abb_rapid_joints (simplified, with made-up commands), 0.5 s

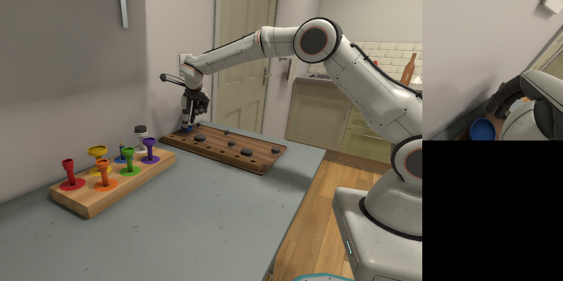R joints 20 44 66 -57 60 70, 769 -358 908, 14 -1 -99, 13 -99 3, 61, tips 22 25 177, 34 107 178, 9 108 178, -14 57 94, -31 56 85. Torso joints 441. Base. Camera 405 593 1248, 24 -89 -39, -96 -27 3
MoveAbsJ [19.5,43.5,66.1,-56.7,60.3,69.9], v10, fine, tool0;
g_MoveTo 61.2;
Set_thumb [21.6,25.2,176.9];
Set_index [33.8,107.4,178.0];
Set_middle [9.0,107.9,177.7];
Set_ring [-14.0,56.6,93.5];
Set_little [-30.6,55.7,84.7];
Set_torso [441.0];
Set_base [0.0,0.0,0.0];

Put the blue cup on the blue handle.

MoveAbsJ [19.5,45.2,66.1,-57.1,58.8,71.9], v50, fine, tool0;
g_MoveTo 61.1;
Set_thumb [21.6,25.3,176.9];
Set_ring [-14.2,56.9,93.5];
Set_little [-30.3,55.7,84.8];
